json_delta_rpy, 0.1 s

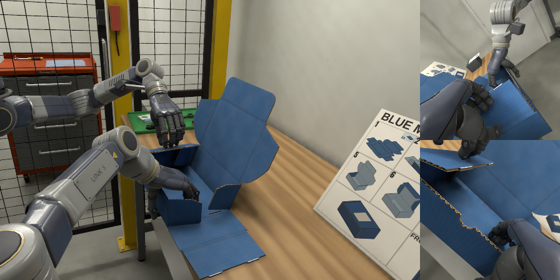R 531 -55 865, 7 2 -100, 93 37 7, 74, tips 15 2 124, 21 93 125, 4 89 126, -12 92 122, -27 93 108. L 533 126 958, 7 -27 -96, -22 93 -28, 36, tips 15 -23 125, 21 -76 126, 4 -72 125, -13 -72 122, -27 -73 109. Base. Camera 453 -671 1321, 24 88 -40, 97 -24 6

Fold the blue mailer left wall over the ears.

{"right": {"grip": 0.78, "middle": {"middle_x": 0.1, "middle_y": 1.5, "middle_z": -0.6}}, "left": {"position": {"x": -0.2, "y": 0.8, "z": -4.3}, "rotation": {"roll": -3.6, "pitch": -0.8, "yaw": 0.2}, "grip": 0.49, "thumb": {"thumb_x": 0.2, "thumb_y": 4.3, "thumb_z": 0.2}, "index": {"index_x": 0.1, "index_y": -2.9, "index_z": -0.9}, "middle": {"middle_x": 0.0, "middle_y": -2.8, "middle_z": 0.3}, "ring": {"ring_x": 0.0, "ring_y": -6.1, "ring_z": 0.0}, "little": {"little_x": 0.0, "little_y": -6.4, "little_z": 0.0}}}
